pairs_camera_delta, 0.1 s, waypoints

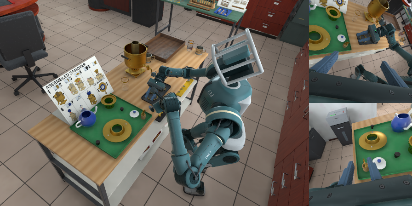R -35 -36 1275, -48 87 -14, -85 -42 32, 34. L 30 -8 1004, -18 -8 98, 83 -55 11, 110. Base. Camera 1056, 7 -69 -72

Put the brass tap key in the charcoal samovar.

R: position x=-11 y=+32 z=+19 rotation rx=+0.2 ry=+0.3 rz=+0.0 | L: position x=+0 y=+0 z=+0 | base forward=+0 left=+0 turn_left=+0.0
